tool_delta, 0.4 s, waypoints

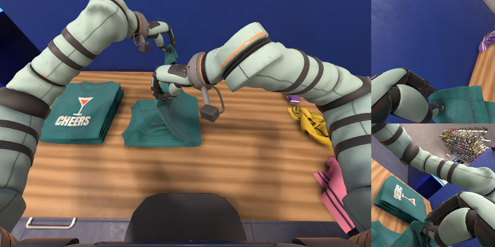R -57 237 238, -33 93 16, -84 -37 40, 0, tips 15 39 102, 19 48 106, 4 43 103. L -56 238 465, 25 93 29, -60 38 -71, 0, tips 16 -37 102, 18 -49 106, 8 -48 105. Base. Head 0 48. Camera 1335, 1 83 55, 100 -1 0

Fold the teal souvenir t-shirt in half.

R497495497499500500500t504531478i496472484m500490494 L505496501500500500500t504467478i498528485m496513493 B500507500
